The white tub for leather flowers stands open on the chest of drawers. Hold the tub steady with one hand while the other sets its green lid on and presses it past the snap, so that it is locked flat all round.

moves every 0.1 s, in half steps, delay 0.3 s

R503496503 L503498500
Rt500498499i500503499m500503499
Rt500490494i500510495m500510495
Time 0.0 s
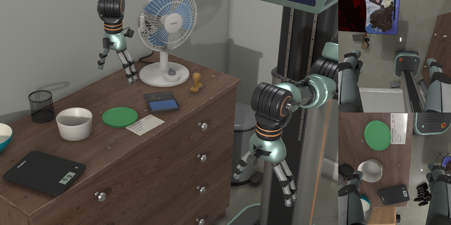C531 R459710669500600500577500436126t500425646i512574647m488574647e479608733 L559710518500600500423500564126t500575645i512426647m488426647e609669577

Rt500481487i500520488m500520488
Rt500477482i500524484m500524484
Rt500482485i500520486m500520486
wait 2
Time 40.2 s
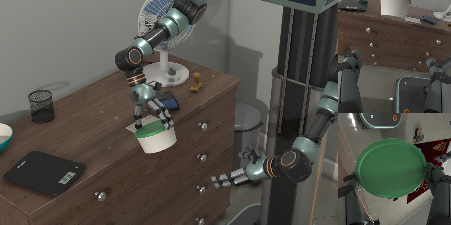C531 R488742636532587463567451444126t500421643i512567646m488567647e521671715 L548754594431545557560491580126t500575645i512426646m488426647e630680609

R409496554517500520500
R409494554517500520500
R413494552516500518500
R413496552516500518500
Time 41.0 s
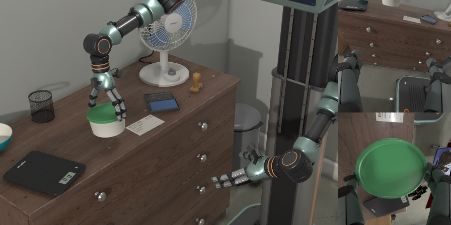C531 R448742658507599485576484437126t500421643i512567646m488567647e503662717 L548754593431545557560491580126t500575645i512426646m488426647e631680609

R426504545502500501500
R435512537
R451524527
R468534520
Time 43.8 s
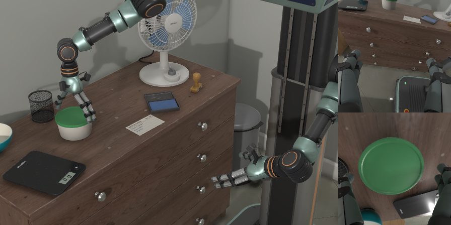C531 R419753674502599489577491437126t500412637i512587638m488587638e486656694 L548754593431545557560491580126t500575645i512426646m488426647e631680609

R504454498
R503468500
R503480500
R503488500
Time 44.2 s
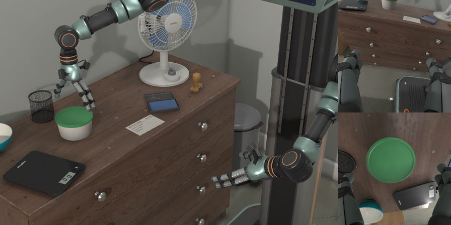C531 R419741674502599489577491437126t500412637i512587638m488587638e488655705 L548754594431545557560491580126t500575645i512426646m488426647e631680609

hold
hold
hold
hold
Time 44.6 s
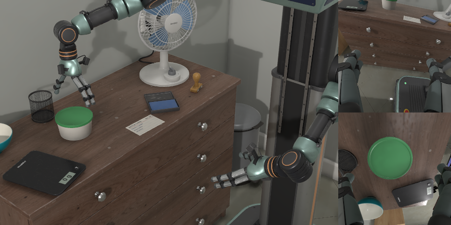C531 R420737674503599489577491437126t500412637i512587638m488587638e488654708 L548754593431545557560491580126t500575645i512426646m488426647e631680609

hold
hold
hold
hold
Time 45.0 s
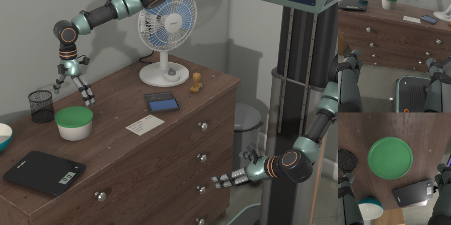C531 R419737674503599489577491437126t500412637i512587638m488587638e488654708 L548754593431545557560491580126t500575645i512426646m488426647e631680609

hold
hold
hold
hold
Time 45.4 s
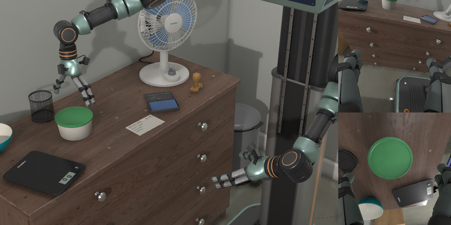C531 R419737674503599489577491437126t500412637i512587638m488587638e488654708 L548754593431545557560491580126t500575645i512426646m488426647e631680609

done
